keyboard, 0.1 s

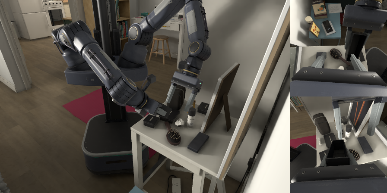R 49 435 635, 55 68 49, 66 0 -75, 44. L 123 401 627, -37 86 -35, -70 -1 72, 80. Camera 1190, -1 50 86, 100 1 0

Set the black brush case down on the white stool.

R> x9 L> a13 r4 w11 k2 e1 j2
